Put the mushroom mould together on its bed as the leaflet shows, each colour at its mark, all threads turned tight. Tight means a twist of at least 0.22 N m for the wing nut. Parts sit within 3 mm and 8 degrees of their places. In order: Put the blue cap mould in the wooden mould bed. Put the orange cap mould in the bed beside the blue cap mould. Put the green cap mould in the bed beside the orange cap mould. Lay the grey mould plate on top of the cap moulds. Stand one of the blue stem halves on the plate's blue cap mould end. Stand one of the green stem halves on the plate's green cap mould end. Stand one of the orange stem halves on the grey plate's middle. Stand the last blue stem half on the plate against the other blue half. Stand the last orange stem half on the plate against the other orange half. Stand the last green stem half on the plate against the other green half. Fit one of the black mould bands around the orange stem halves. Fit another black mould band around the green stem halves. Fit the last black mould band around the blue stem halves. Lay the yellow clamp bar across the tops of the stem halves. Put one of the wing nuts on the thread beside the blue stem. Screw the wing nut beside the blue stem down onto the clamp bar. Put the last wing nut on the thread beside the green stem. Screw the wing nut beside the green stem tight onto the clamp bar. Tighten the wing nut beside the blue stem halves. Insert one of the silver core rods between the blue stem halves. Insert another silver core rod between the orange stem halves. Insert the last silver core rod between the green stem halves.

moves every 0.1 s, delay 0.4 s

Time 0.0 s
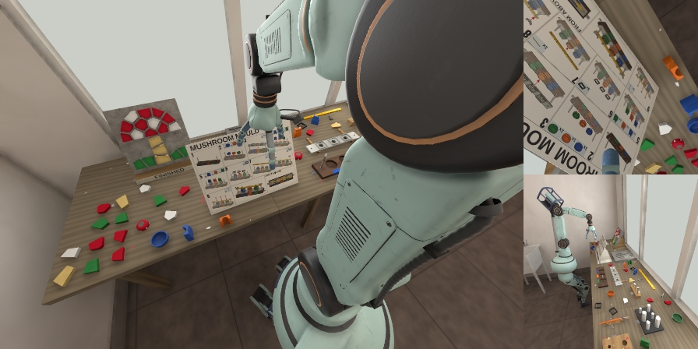C551 R505595352500600499431499428142t500418647i571541647m429541647e532508274

hold
R500497500
R500489501e500490500
R499480501e501480500
R498477501e501475500
R499481501500500500500e501476501
R501486500e500478502
R501494499e500487502
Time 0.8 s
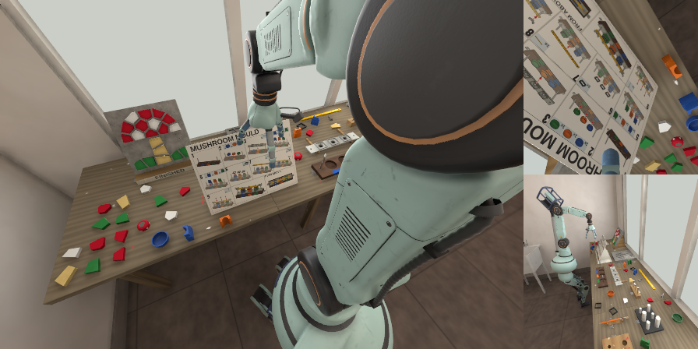C551 R505594353500600500431500428142t500418647i571541647m429541647e532509274

R501501499
R501502498
R502498498500500500500
R500499500
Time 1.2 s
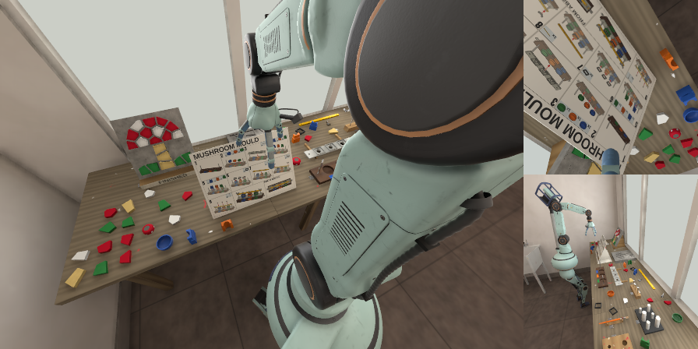C551 R504596353500600500431500428142t500418647i571541647m429541647e532509275

R498500501t500504500i496498500m504498500
R492504497500501500500t500512500i490494500m510494500
R485509492500503500500i490494500m510494500
R475516487500505500500t500510499i491495499m509495499
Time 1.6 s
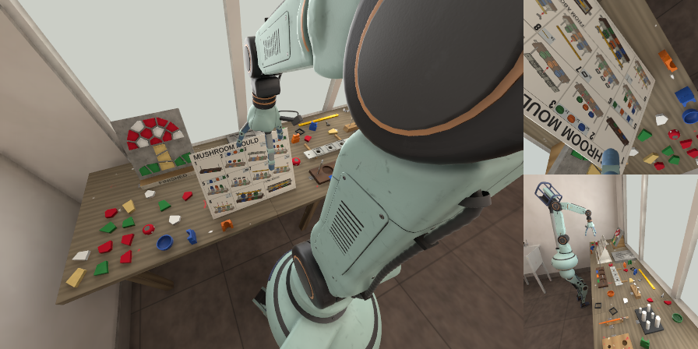C551 R504596353500600499431500428142t500418647i571541647m429541647e531508275

R466522484500507500500t500506500i491495500m509495500
R460526482500508501500t500505500i490495500m510495500
R458527480500508501500t500505500i490494500m510494500
R458527479500508501500t500507500i490494500m510494500
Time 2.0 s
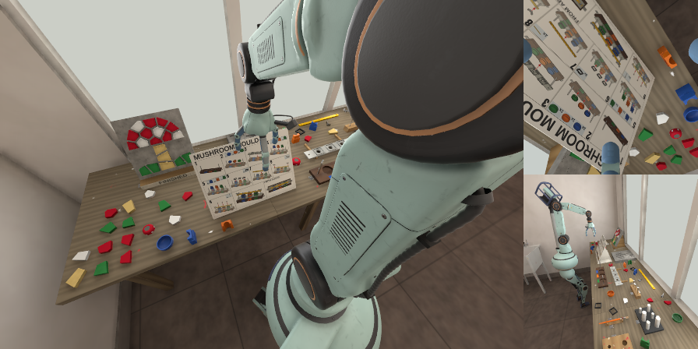C551 R500599350500600499428500430124t500430647i561535647m439535647e532508275

R458527480500508501500t500508500i490494500m510494500
R458527480499508501500t500508500i490494500m510494500
R457527480499508501500t500508500i496498500m504498500
R457527480500508501500t500509500i496498500m504498500
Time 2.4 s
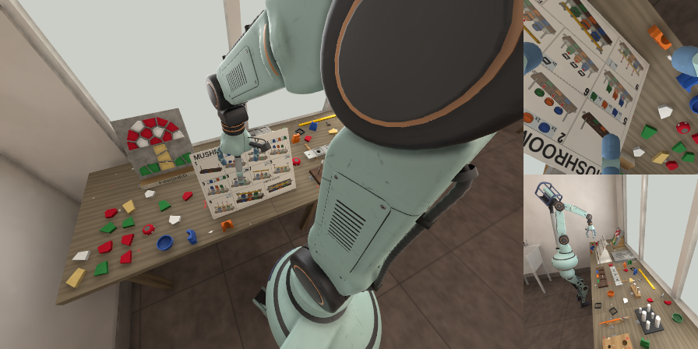C551 R483610342501600500421500439102t500437647i549529647m451528647e529508279

R457527480500508501500t500509500
R458527480500508501500t500501500i496497500m504497500
R458527480500508501500t500512498i482489495m518489495
R458526480500508502500t500504499i495497499m505497499
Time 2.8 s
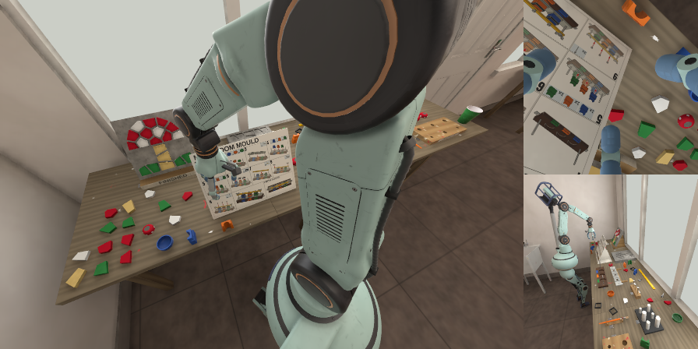C551 R465622333501600499414501449081t500447647i540523647m460523647e521510286

R457527480499508502500t500503500i504502500m496502500
R458527480499509501500
R458527480500509501500i506504501m494504501
R458527480500508501500
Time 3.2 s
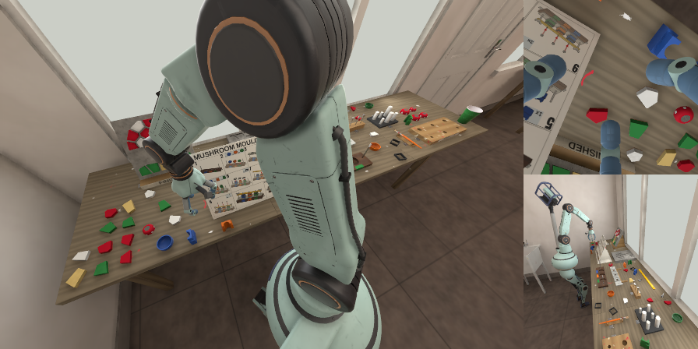C551 R447634324501600500408501460058t500457646i530517645m470517645e507515291

R458527480500508501500
R459526481500508501500
R461525481500507501500
R469520485500506501500
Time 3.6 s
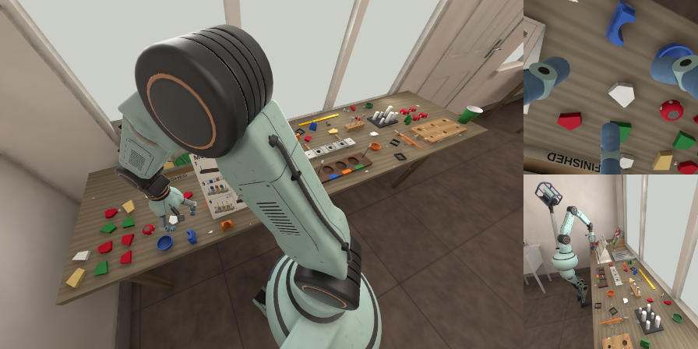C551 R429646315501600500404500472070t500457646i537521646m463521646e491523293

R478514490500504501500
R489508495
hold
hold
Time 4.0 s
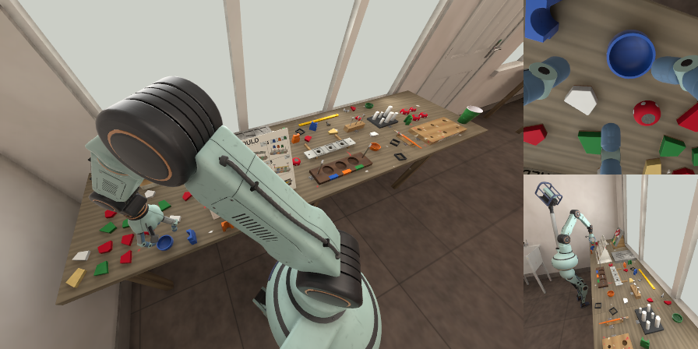C551 R412657306501600500402501483070t500457646i537522646m463522646e476535292

hold
R499500500
R500503500
R501510500
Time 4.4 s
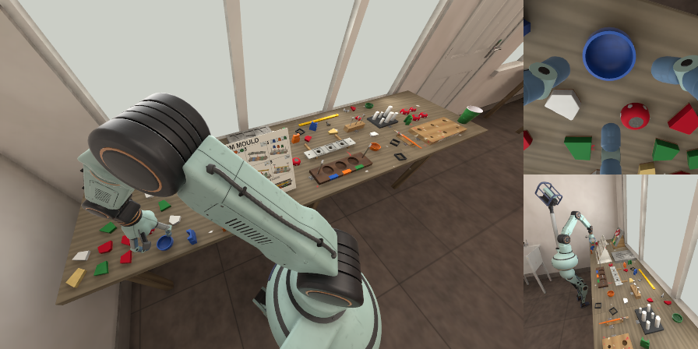C551 R408660304500600500401500485070t500457646i537522646m463522646e471539291

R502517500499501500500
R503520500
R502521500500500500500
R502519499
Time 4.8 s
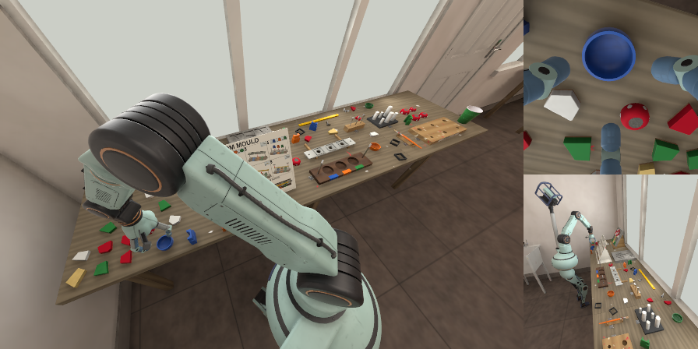C551 R408661304500600500401500485070t500457646i537522646m463522646e471539291

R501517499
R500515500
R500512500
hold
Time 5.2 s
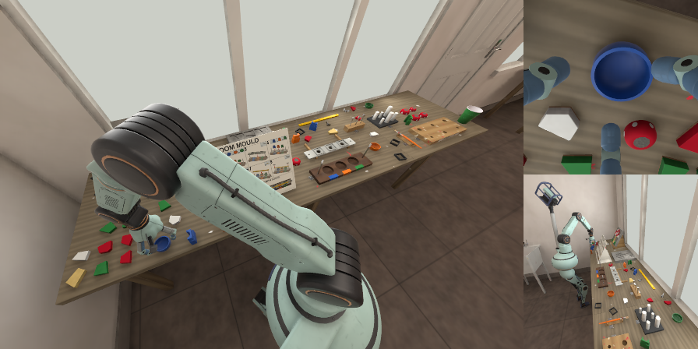C551 R408669304500600499401500486070t500457646i537522646m463522646e468543292

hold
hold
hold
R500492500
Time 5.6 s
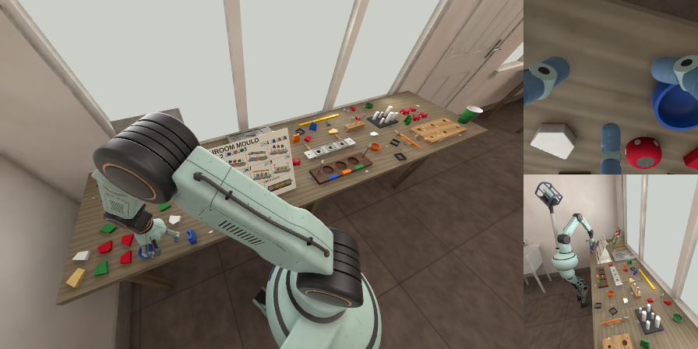C551 R409675304500600499401500486070t500457646i537522646m463522646e465547293

R500482500500501500500
R500476500500505500500
R500475500500510500500
R500477500500514500500
R500483500500514500500
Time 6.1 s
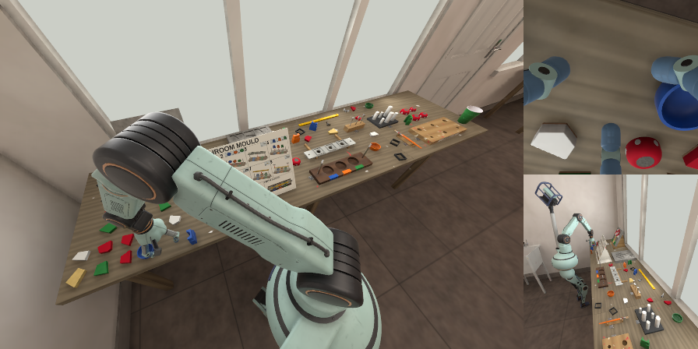C551 R409674304500600499401500486070t500457646i537522646m463522646e466546293

R500488500500512500500
R500491500500508500500
hold
R500499500
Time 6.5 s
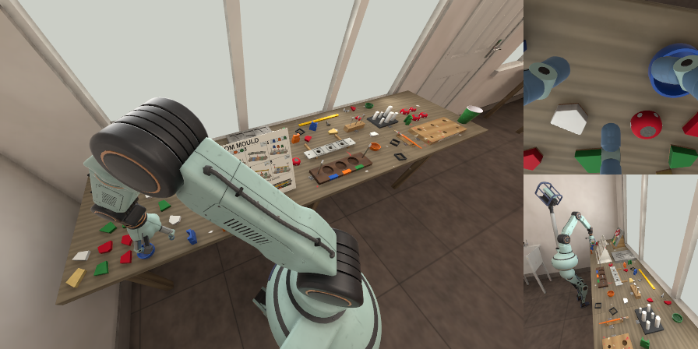C551 R409664304499600500400499499070t500457646i537522646m463522646e470540292

hold
hold
R496500499500497500500
R492500497500493500500
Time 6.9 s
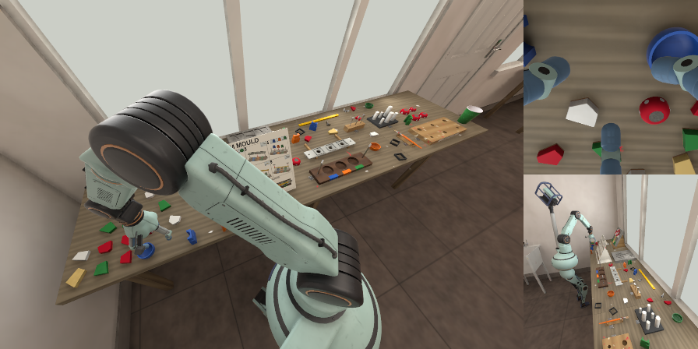C551 R409660304499600500401499512070t500457646i537522646m463522646e472538291

R487500494500488500500
R484500492500485500500
R482500491500483500500
R481501491500482500500
R481500491500482500500
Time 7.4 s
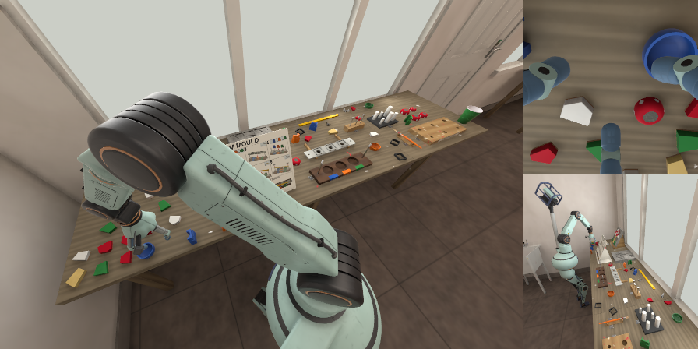C551 R407659303500600500400500506070t500457646i537522646m463522646e471539291

R483500492500483500500
R486500493500487500500
R490500495500491500500
R495500498500495500500
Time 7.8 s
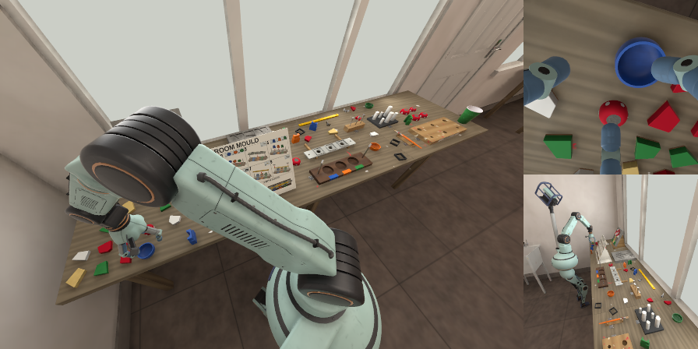C551 R400660299500600500402500481070t500457646i537522646m463522646e467543289

hold
R500500500
hold
R500501500
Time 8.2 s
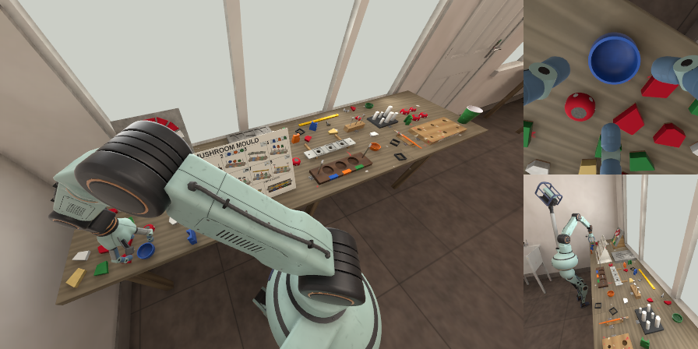C551 R393660296500600499408500462070t500457646i537522646m463522646e464547287

R500507500
R500515500
R500520500
R500521501
R500520501
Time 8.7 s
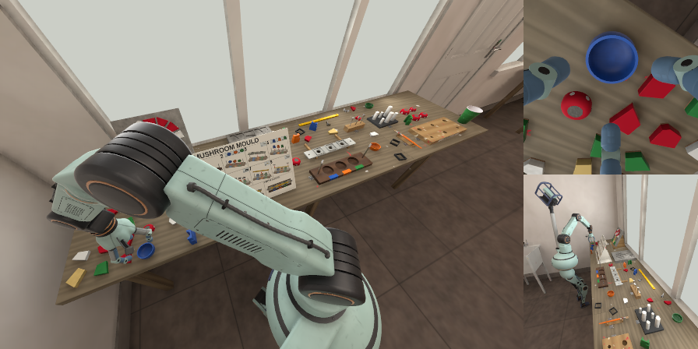C551 R393660296500600499408500461070t500457646i537522646m463522646e464547287

R500517500
R500515500501500501500
R500513500
R500508499500500500500
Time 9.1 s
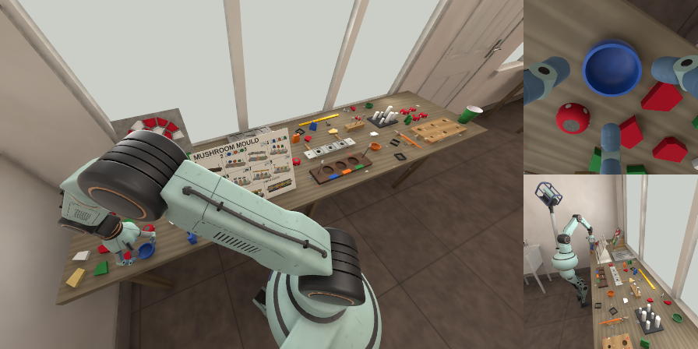C551 R393668296501600499408500461070t500457646i537522646m463522646e461551288

hold
hold
hold
Rt500511500i491494500m509494500
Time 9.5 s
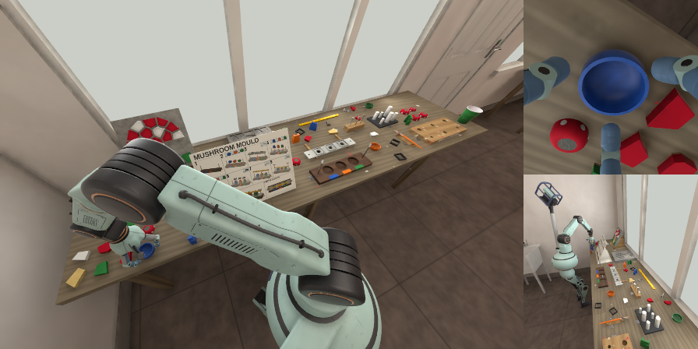C551 R393674296500600500408500461070t500457646i537522646m463522646e459555288

hold
Ri492495500m508495500
Rt500504500
Rt500505500i493497500m507497500
Rt500507499i491496499m509496499
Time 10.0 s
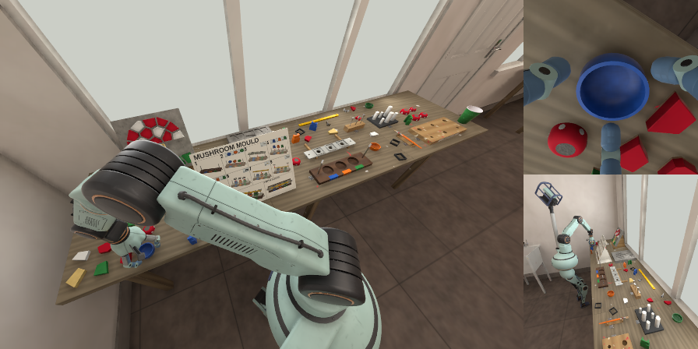C551 R393675296500600500408500461066t500459647i536521646m464521646e458555288

Rt500509499i488494498m512494498
Rt500510497i486493496m514493496
Rt500510497i485492495m515492495
Rt500511496i484491494m517491494
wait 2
R502491501
R505480503
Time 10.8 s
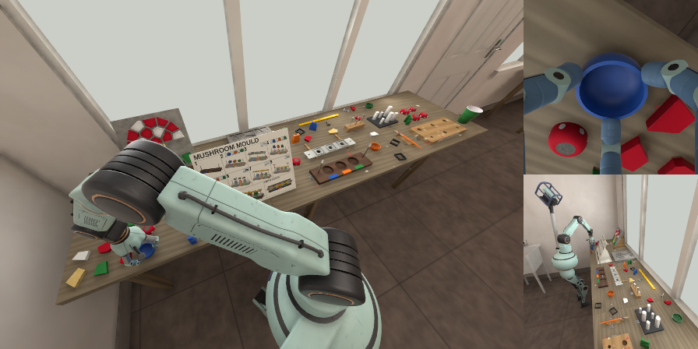C551 R393675296500600500408500461052t500467647i530517647m470517648e458555288

R513468507500501500500
R521460511500502500500
R527457514500502500500
R531461516500502500500
R537469519500503499500
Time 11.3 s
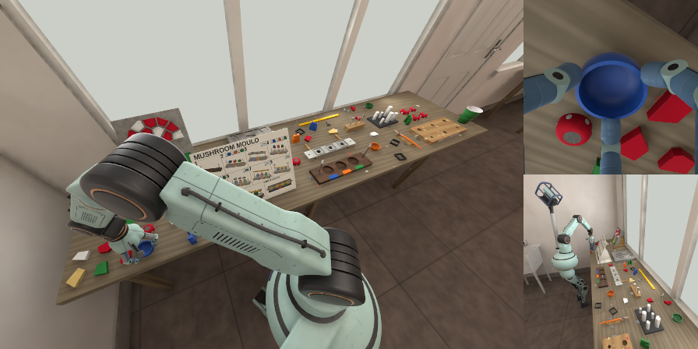C551 R395669297500600500408500461052t500467647i530517647m470517647e460552288

R543478521500503499500
R546487524500504499500
R547493525500504499500
R549496525500504499500
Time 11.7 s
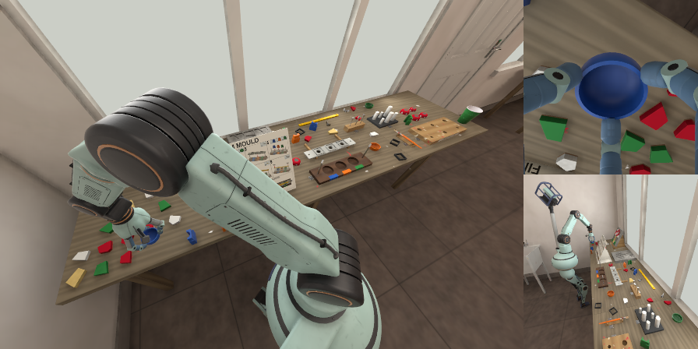C551 R407652303499600500407499464052t500467647i530517647m470517647e473537290

R549496525500504499500
R549496525500503499500
R548496525500503499500
R548496525501504499500
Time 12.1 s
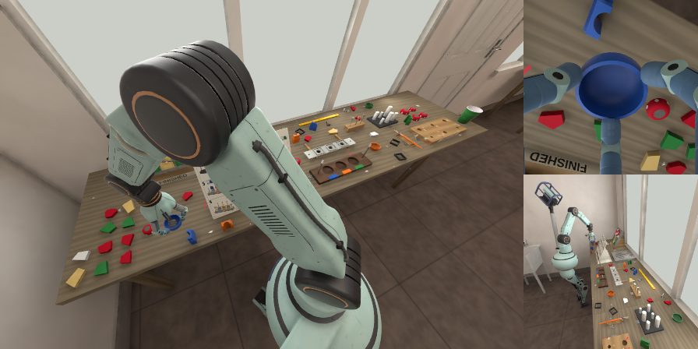C551 R427647314499600500405499469052t500467647i530517647m470517647e487526293

R549496524501504499500
R548496524500504500500
R548496525500504499500
R548496525500503499500
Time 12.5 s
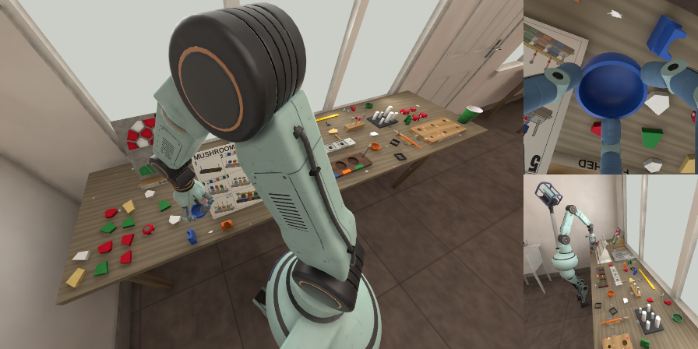C551 R448645325500600500403499474052t500467647i530517647m470517647e499520295

R548496525501503499500
R548496525501504499500
R548496525500504499500
R548496525500504499500
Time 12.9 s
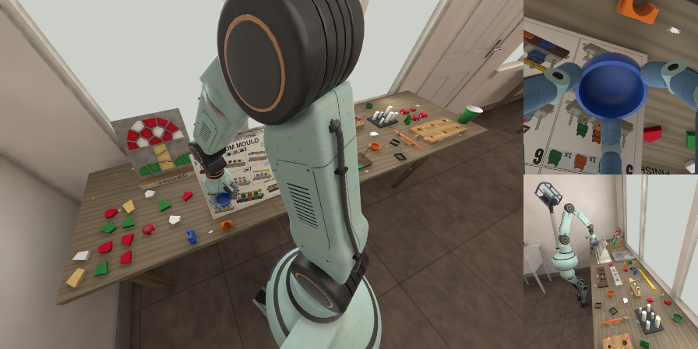C551 R469643336499600499402499480052t500467647i530517647m470517647e510516296

R548496526501504499500
R549496526501503499500
R549496526500503499500
R549496526500504499500
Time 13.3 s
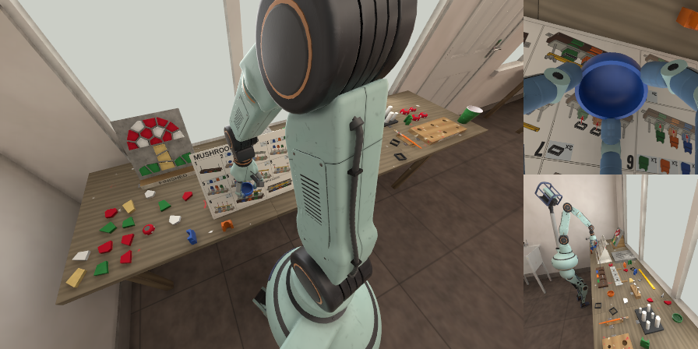C551 R490641347499600499401499486052t500467647i530517647m470517647e518514297

R549496526501504499500
R548496525501504499500
R549496525500504499500
R548496526500503498500
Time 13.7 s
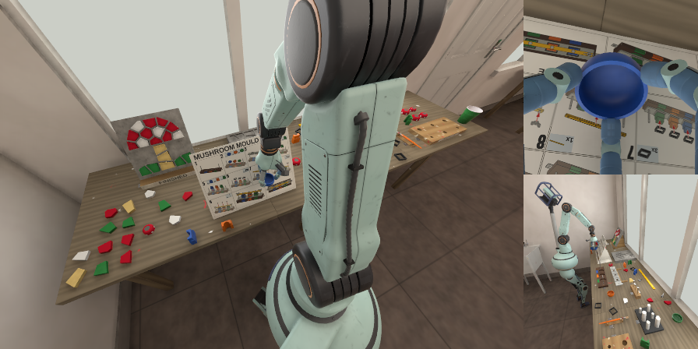C551 R511640358499600499400499491052t500467647i530517647m470517647e524513300

R549496526500503498500
R549496526500504499500
R548496525501504499500
R549496525501504499500
